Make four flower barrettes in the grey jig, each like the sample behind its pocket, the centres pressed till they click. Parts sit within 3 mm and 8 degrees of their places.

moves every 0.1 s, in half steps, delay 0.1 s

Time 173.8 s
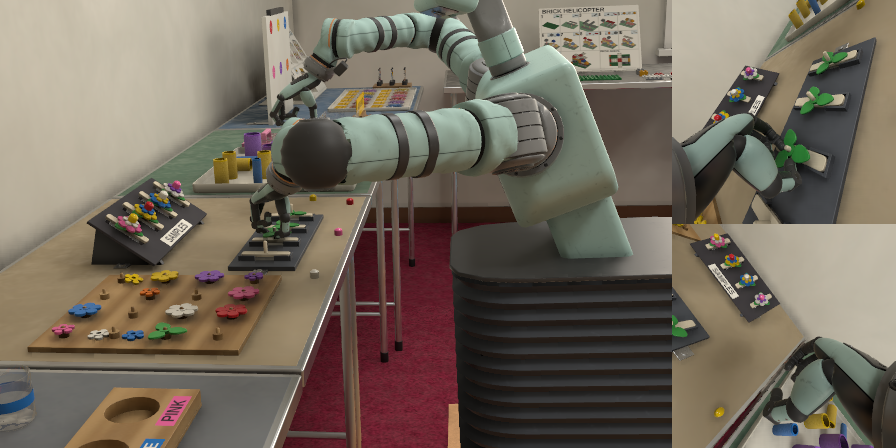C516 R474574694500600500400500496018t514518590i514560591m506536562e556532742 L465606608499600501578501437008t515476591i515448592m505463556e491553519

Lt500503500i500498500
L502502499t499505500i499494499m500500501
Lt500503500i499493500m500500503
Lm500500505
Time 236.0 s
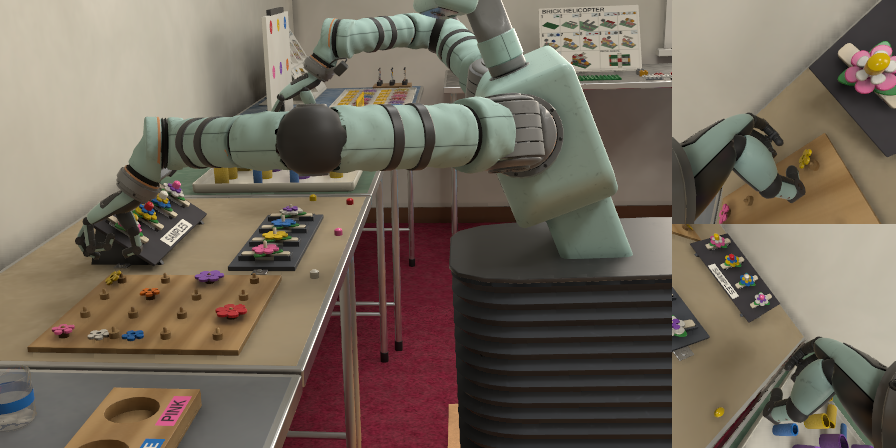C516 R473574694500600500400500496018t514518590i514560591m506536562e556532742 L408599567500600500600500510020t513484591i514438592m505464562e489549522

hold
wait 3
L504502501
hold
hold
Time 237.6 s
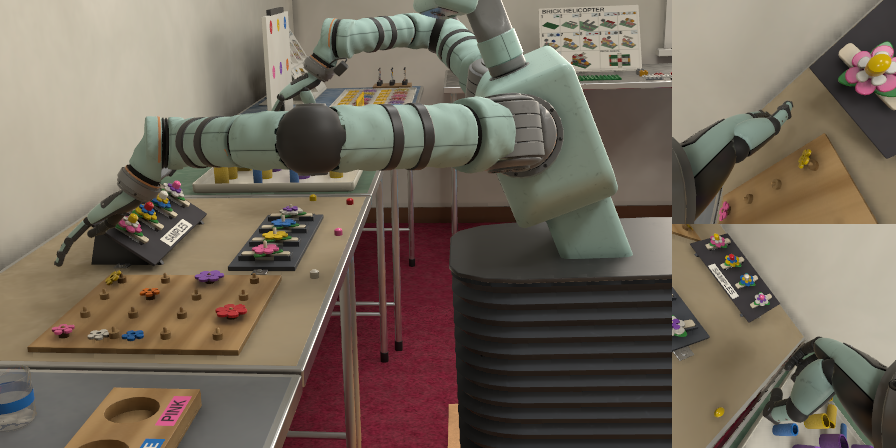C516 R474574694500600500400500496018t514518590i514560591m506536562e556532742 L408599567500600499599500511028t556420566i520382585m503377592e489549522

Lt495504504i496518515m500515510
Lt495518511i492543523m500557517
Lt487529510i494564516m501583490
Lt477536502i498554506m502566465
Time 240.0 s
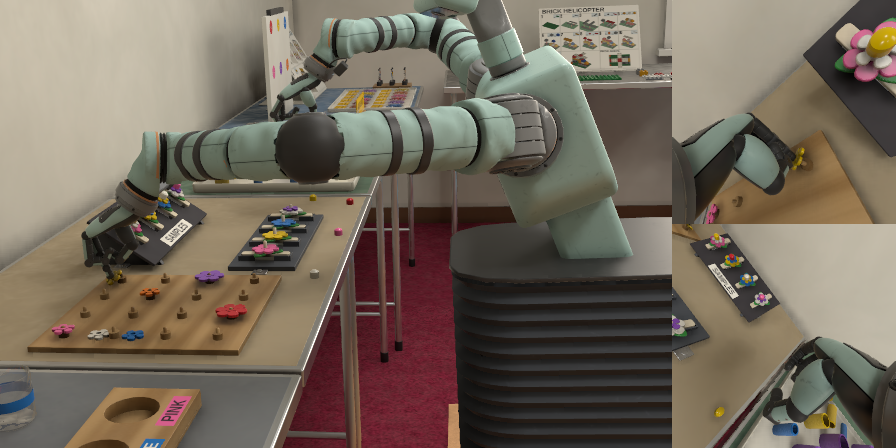C516 R474574694500600500400500496018t514518590i514560591m506536562e556532742 L406605566500600500599500511000t518463568i514460605m505463563e489552523

L499502489
L498504491
L500506492
L500508492
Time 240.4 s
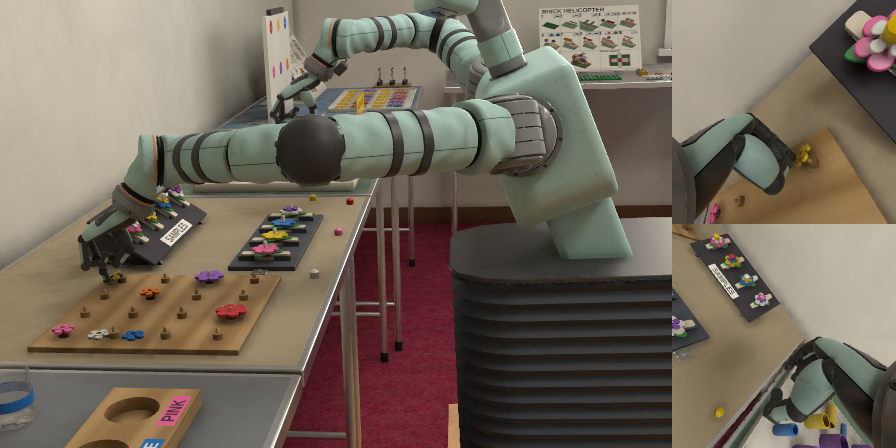C516 R474574694500600500400500496018t514518590i514560591m506536562e556533742 L406605564500600500599500511000t518463568i514460605m505463563e489552522

L500506494
L501504496
hold
L502500499
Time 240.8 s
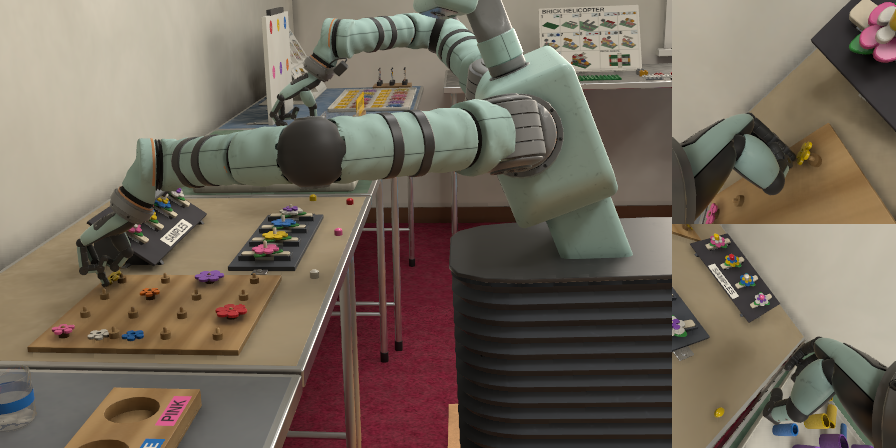C516 R474574694500600500400500496018t514518590i514560591m506536562e556532742 L405606563500600500599500511000t518463568i514460605m505463563e489553522

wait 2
L502494499
L502484499
L502466501
L504456501e500476506
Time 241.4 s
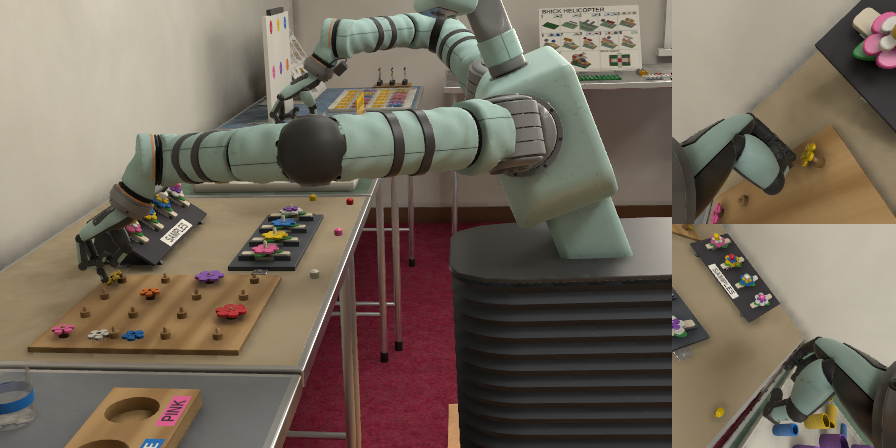C516 R473574694500600500400500496018t514518590i514560591m506536562e556532742 L405604563500600500599500511000t518463568i514460605m505463563e489552521

L504470499e498478508
Le496494507
hold
L500502500
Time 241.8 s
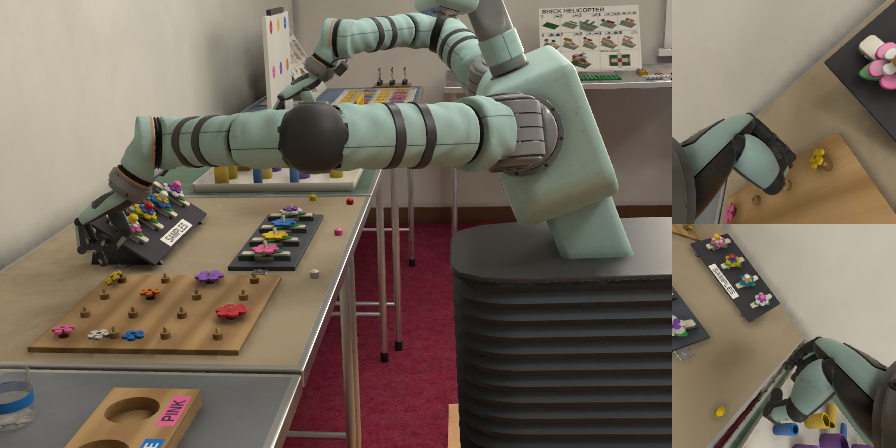C516 R474574694500600500400500496018t514518590i514560591m506536562e556532742 L406598563500600500599500511000t518463568i514460605m505463563e490548521

Li500499500
Lt500500506i499493502
Lt498507524i498477504
Lt496527535i498462501
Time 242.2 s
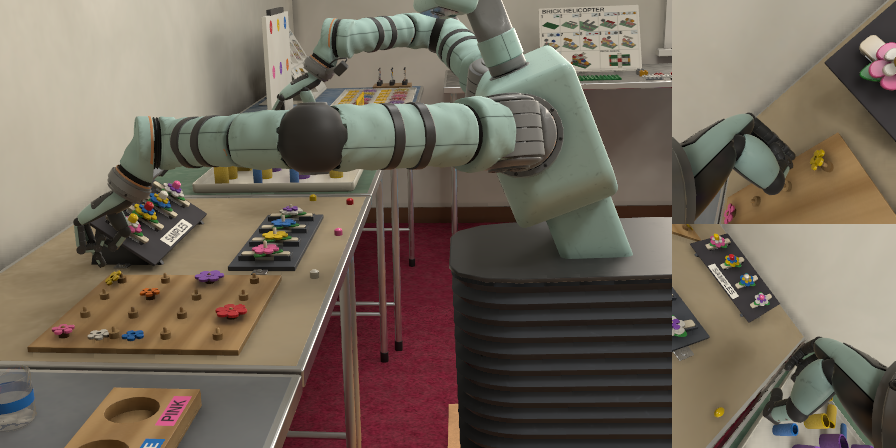C516 R474574694500600500400500496018t514518590i514560591m506536562e556532742 L405598563500600500599500511000t518463572i514455606m505463563e490548521

Lt496541528i500461497
Lt497540512i500473496
Lt499524500
Lt499511498i500493498
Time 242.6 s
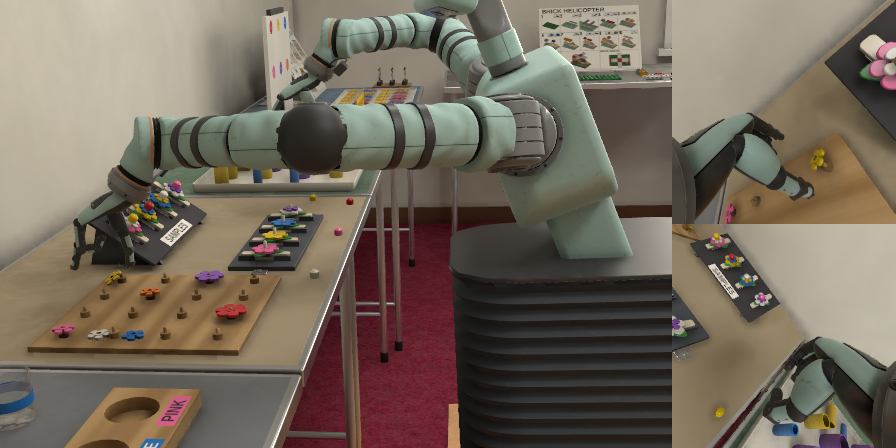C516 R473574694500600500400500496018t514518590i514560591m506536562e556532742 L405598563500600500599500511052t513504605i513415605m505463563e490548521

Lt500504499
Lt500495501i500505501
Lt500490499i500511497
Lt500488494i500511494
Lt500488488i500511487
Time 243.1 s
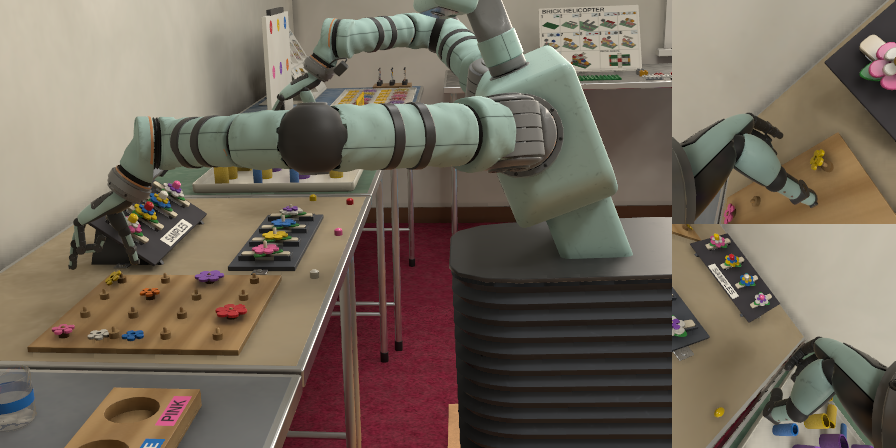C516 R474574694500600500400500496018t514518590i514560591m506536562e556532742 L405598563500600500599500511051t513504604i513418605m505463563e490548521

Lt500490488i500511490
Lt501489492i501511494
Lt500499499i500500501m500500499
Lt500496499i501503498m500500498
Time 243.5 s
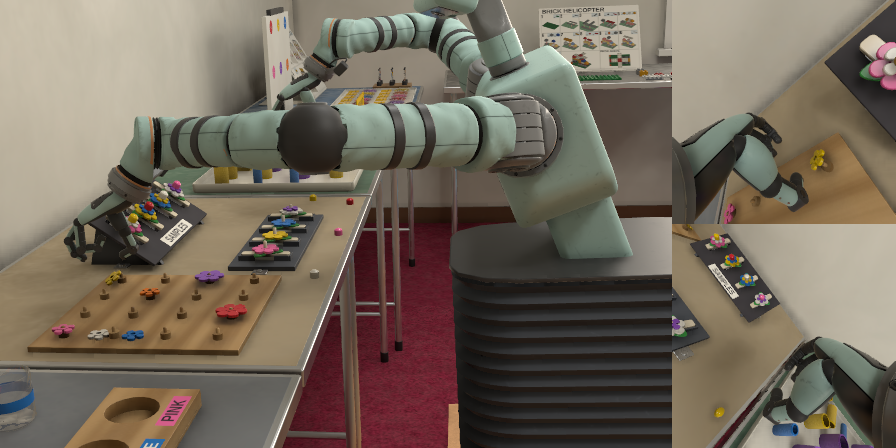C516 R474574694500600500400500496018t514518590i514560591m506536562e556532742 L405598563500600500599500511029t513490592i513434592m505463563e490548521

Lt500495499i500504499m500500499
Lt499500499i500501498
Lt500496499i500505499m500500499
Lt500498499i500501500m500500501
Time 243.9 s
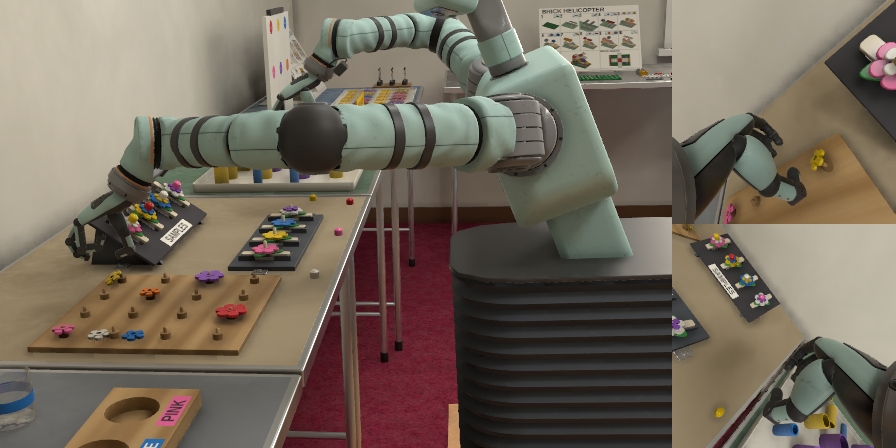C516 R474574694500600500400500496018t514518590i514560591m506536562e556532742 L405598563500600500599500511023t513486591i513437591m505463562e490548521

Lt500499499i500502500m500500501
Lt500501500i500499501
Lt500501500i500501500
Lt500498500i500503499m500500499
Lt501499500i500499500m500500501
Lm500500501
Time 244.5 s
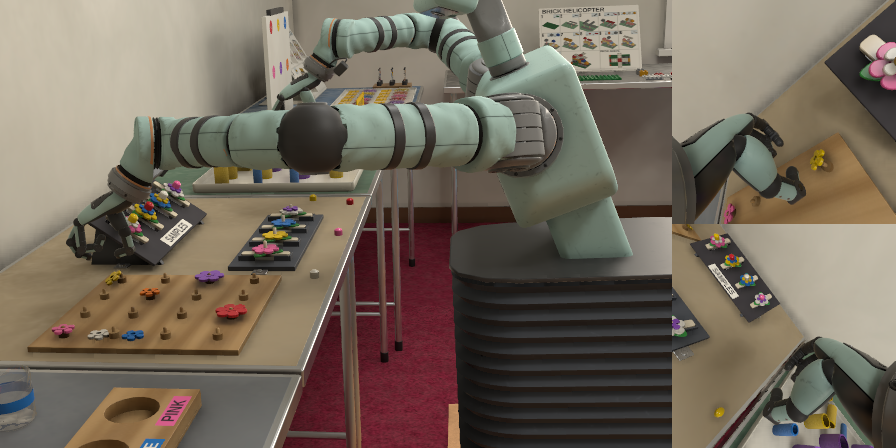C516 R474574694500600500400500496018t514518590i514560591m506536562e556532742 L405598563500600500599500511020t513484590i514440591m505463562e490548521

Li500498500
L504502501
L511504511500498500500m500500499
L517506521500496500500
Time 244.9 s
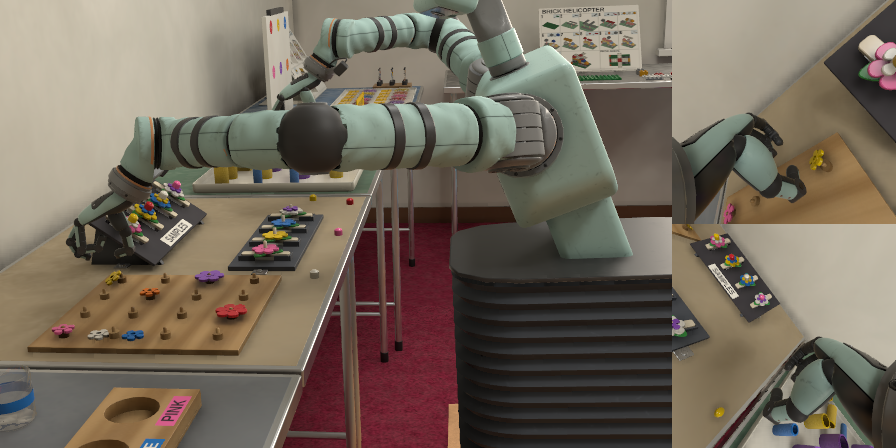C516 R474574694500600500400500496018t514518590i514560591m506536562e556532742 L406599564500600500599500511021t514484590i514438591m505463563e490548521

L514504518500496500500
hold
hold
L502502499
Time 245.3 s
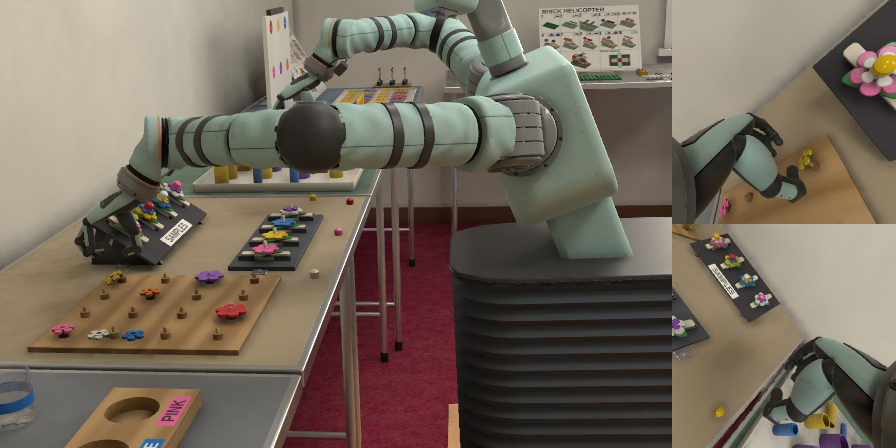C516 R474574694500600500400500496018t514518590i514560591m506536562e556532742 L408599567500600500599500513021t514484590i514438591m505463562e489548522

hold
Lt508495502i500495502m500500504
Lt529480501i500477507m499494524
Lt540463492i502454499m498460543
Lt533450479i507453489m498422528
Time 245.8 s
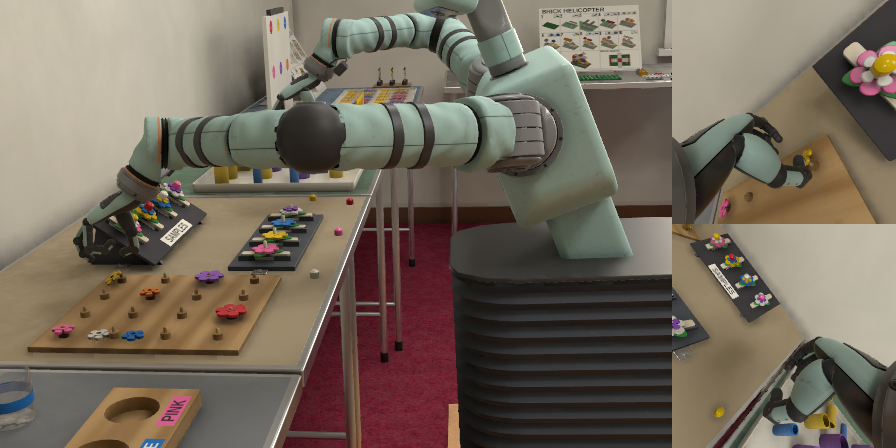C516 R474574694500600500400500496018t514518590i514560591m506536562e556532742 L408599567500600500599500513019t533473594i513422597m504462579e489548522

Lt508448471i507471487m500421501
Lt493462476i507486489m501450483
Lt490480486m501482488
Lt493495498i499505505m500501500
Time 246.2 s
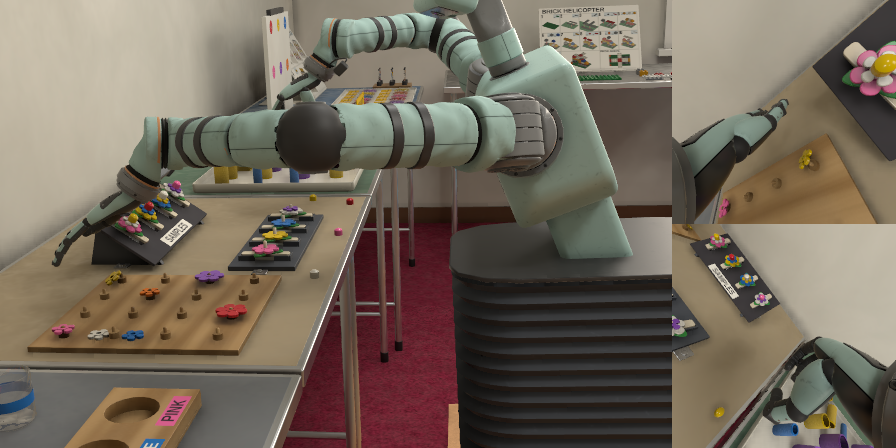C516 R474574694500600500400500496018t514518590i514560591m506536562e556532742 L408599567500600500599500513024t554417563i522382584m504378593e489548522

Lt496510508i493530521m499528513
Lt491523512i492557524m500570504
Lt482533508i495566514m501576474
Lt473538498i499551501m502551460
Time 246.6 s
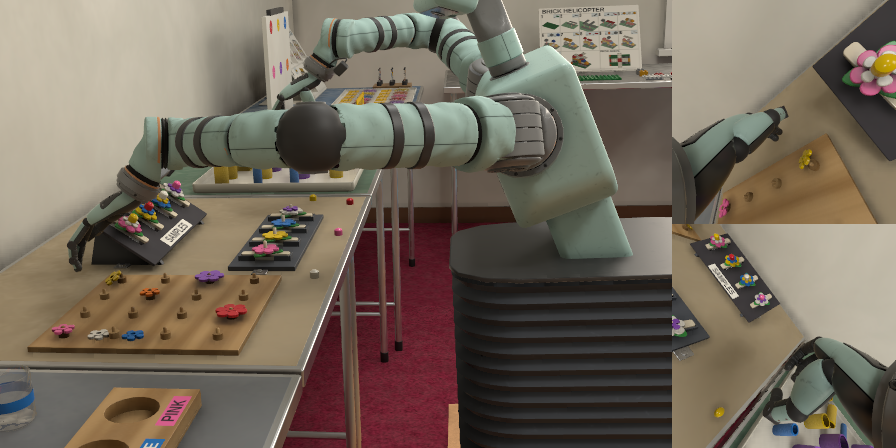C516 R474574694500600500400500496018t514518590i514560591m506536562e556532742 L408599567500600500599500513000t544429573i514422607m503430603e489548522

Lt480527496i501527496m501518470
Lt488516496i501508498
Lt495505498i500502500m500501494
L502502501t498502499i500501500
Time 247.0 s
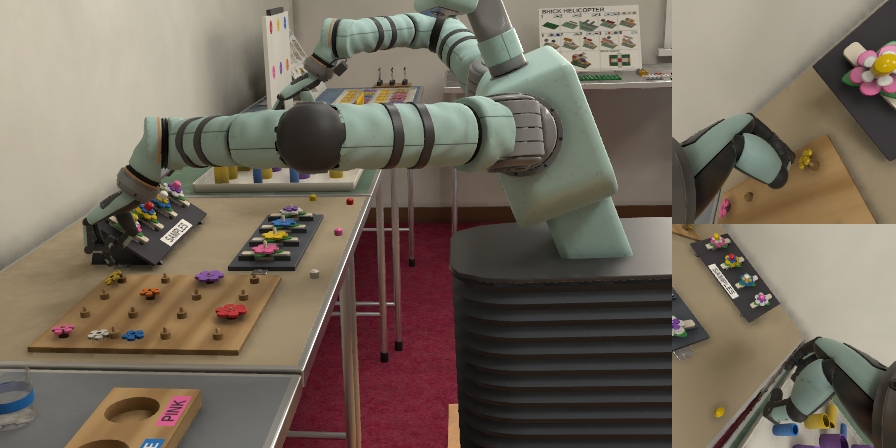C516 R474574694500600500400500496018t514518590i514560591m506536562e556532742 L408599567500600500599500513000t521460569i514458605m505463566e489548522

L499516502t499501499
L495532503t499501499
L497526503t499501499
hold
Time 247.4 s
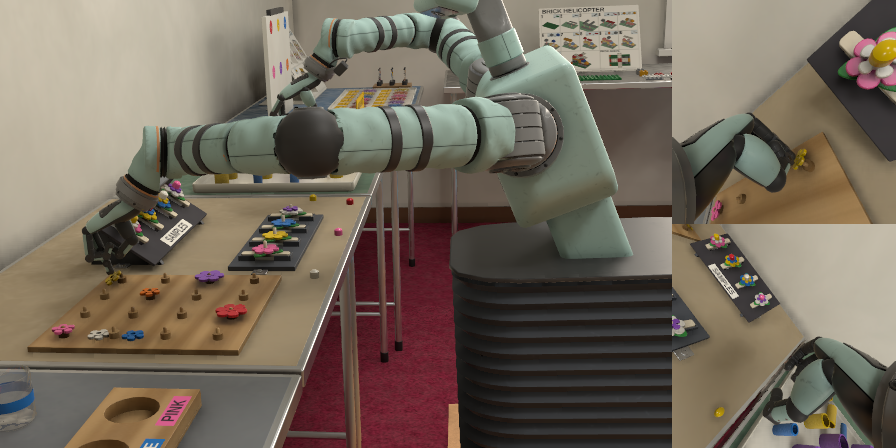C516 R474574694500600500400500496018t514518590i514560591m506536562e556532742 L407604567500600500599500513000t519462568i514459605m505463562e489550523

Lt499501500
L502500499
hold
L502504499
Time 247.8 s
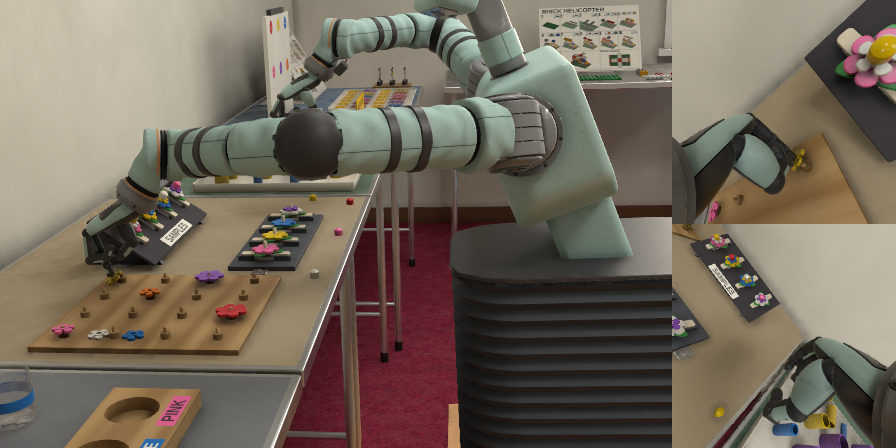C516 R474574694500600500400500496018t514518590i514560591m506536562e556532742 L407604567500600500599500513000t518463568i514459605m505463562e488551523

L502504499
L502504499
L502506499
L504504495i500501500
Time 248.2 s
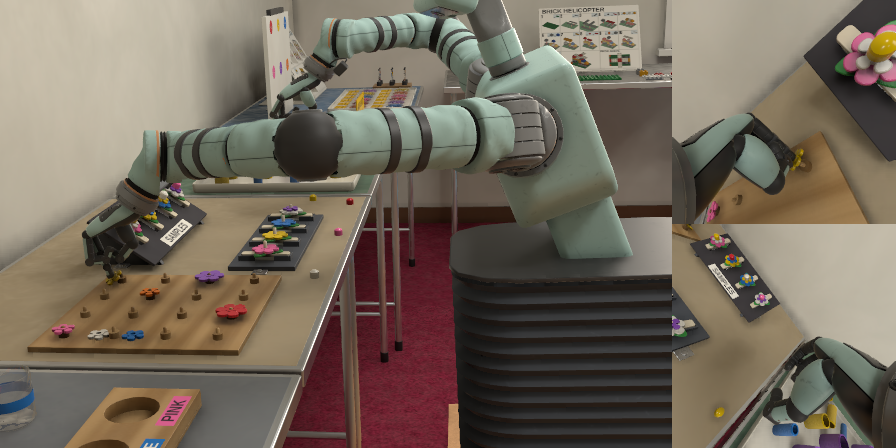C516 R474574694500600500400500496018t514518590i514560591m506536562e556532742 L407604567500600500599500513000t518463568i514459605m505463562e488551523

L505504491
L505504489
L505504489
L504504487
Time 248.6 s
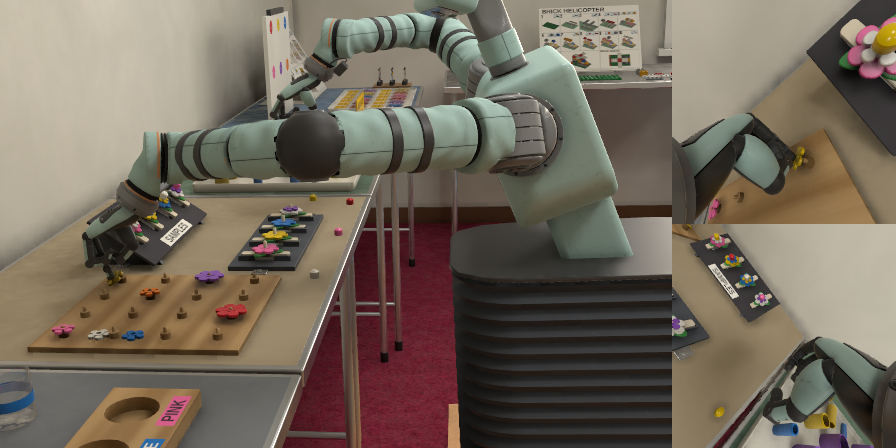C516 R474574694500600500400500496018t514518590i514560591m506536562e556532742 L407605566500600500599500513000t518463568i514460605m505463562e489551522

L504502487
L505502491
L504506493
L504508495
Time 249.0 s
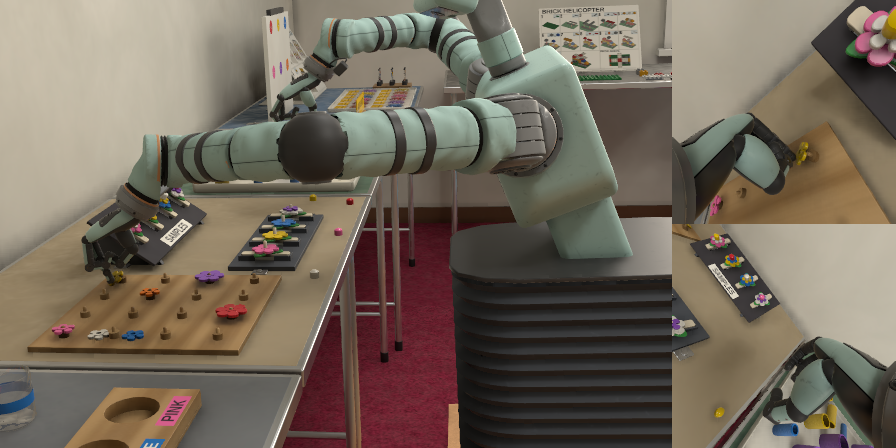C516 R474574694500600500400500496018t514518590i514560591m506536562e556532742 L407605563500600500599500513000t518463568i514460605m505463562e490551521

L503506497
L503502497
hold
hold
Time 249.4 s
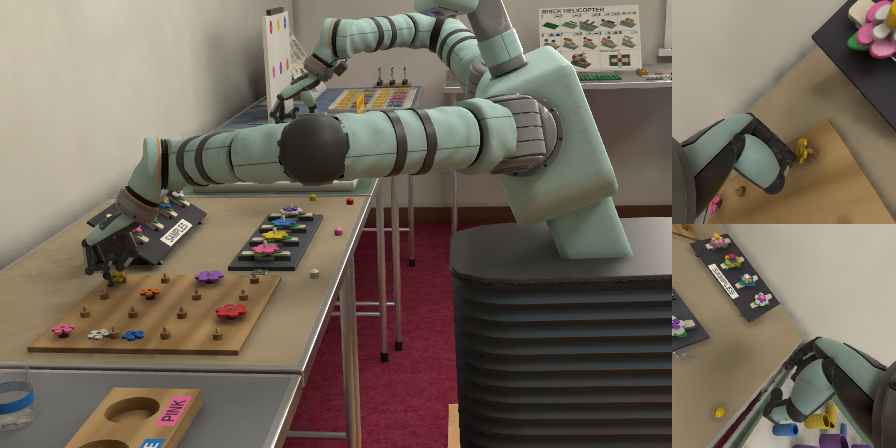C516 R474574694500600500400500496018t514518590i514560591m506536562e556532742 L408606563500600500599500513000t518463568i514460605m505463562e490552520

hold
L502494499
L502484499
L502468501
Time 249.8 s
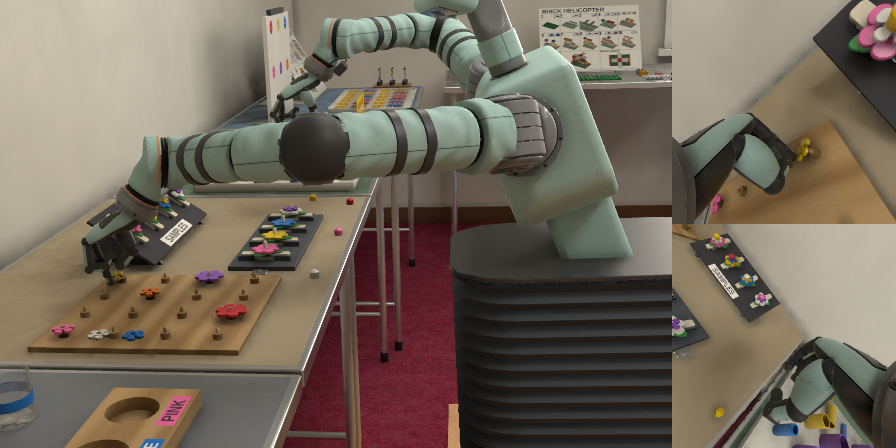C516 R473574694500600500400500496018t514518590i514560591m506536562e556532742 L408605562500600500599500513000t518463568i514460605m505463562e490551520

L502456501
L502470499
hold
hold
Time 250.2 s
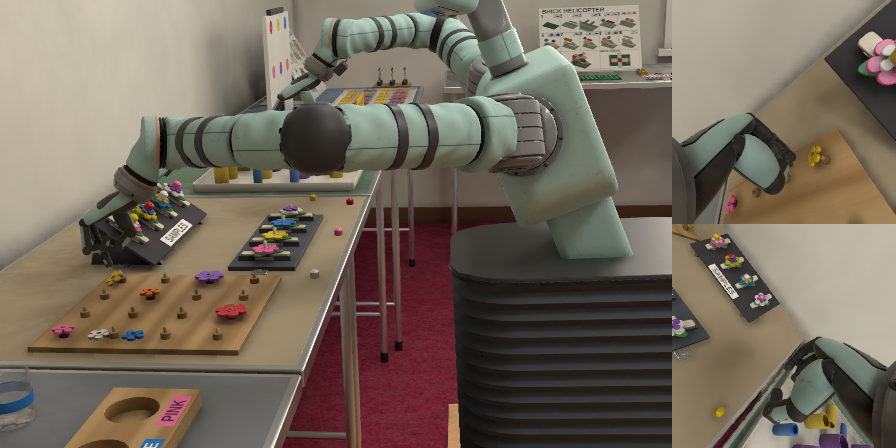C516 R474574694500600500400500496018t514518590i514560591m506536562e556532742 L408598563500600500599500513000t518463568i514460605m505463562e491548520

hold
Lt500500502i500497501
Lt499501514i498485503
Lt497516531i498472503
Lt496536533i499464500
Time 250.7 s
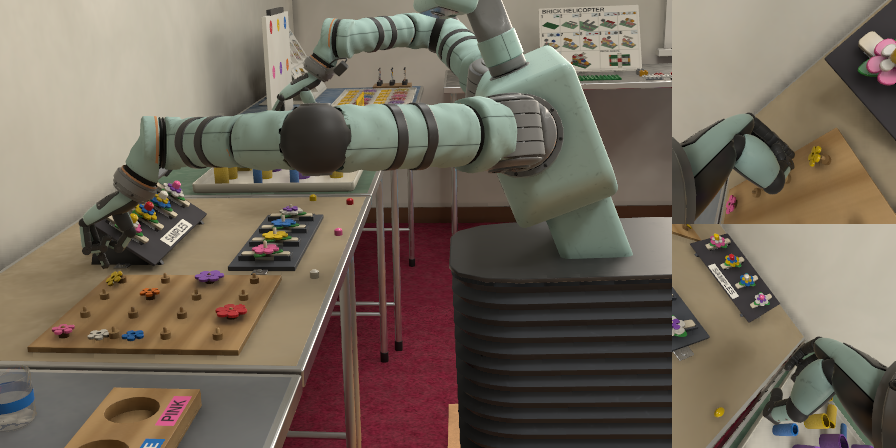C516 R474574694500600500400500496018t514518590i514560591m506536562e556532742 L408598562500600500599500513000t517463577i513451607m505463562e491548520

Lt496544520i499467497
Li501481497
Lt499515499i500489497
Lt500505499
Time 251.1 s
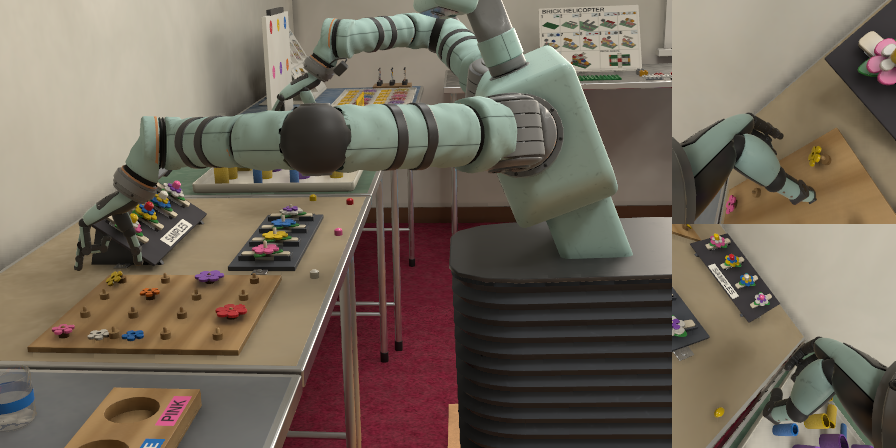C516 R474574694500600500400500496018t514518590i514560591m506536562e556532742 L408598562500600500599500513055t513506604i513415605m505463562e491548520

Lt500503499
Lt500494499i500508499
Lt500489496i500515492
Lt500485490i500516488
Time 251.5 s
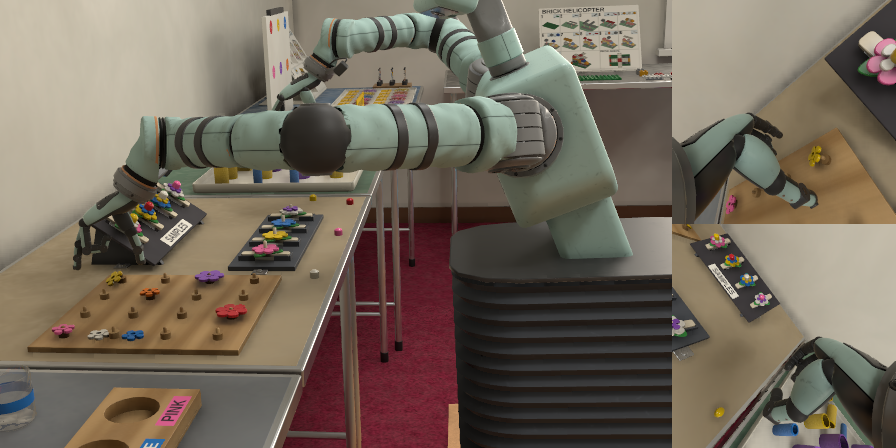C516 R474574694500600500400500496018t514518590i514560591m506536562e556532742 L408598562500600500599500513052t513505603i513418604m505463562e491548520

Lt500487488i501511489
Lt500489491i501510494
Lt500495498i500499500
Lt500499500i500502499
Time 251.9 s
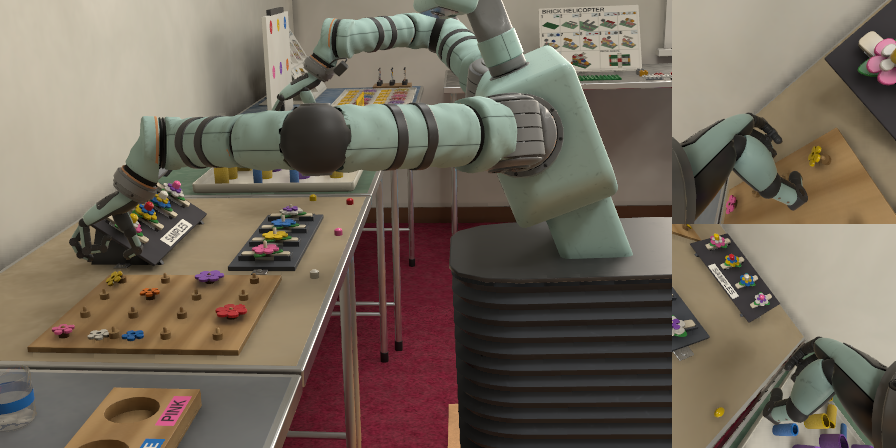C516 R474574694500600500400500496018t514518590i514560591m506536562e556532742 L408598562500600500599500513027t513489592i513435592m505463562e491548520

Lt500496499i500503500
Lt500497498i500505499
Lt500495498i501505499m500500498
Lt500498499i500501499m500501500
Lt500500499i500502500
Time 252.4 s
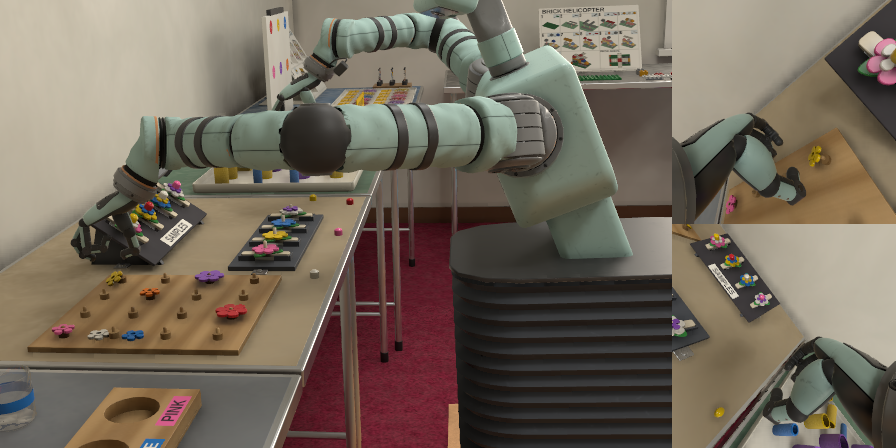C516 R474574694500600500400500496018t514518590i514560591m506536562e556532742 L408598562500600500599500513022t513485591i514438591m505463562e491548520

Lt500502500i500499500m500500501
Lt500501500i500501500
Lt501499500i500499500
hold
Lt500499500
L503502505
L505506518
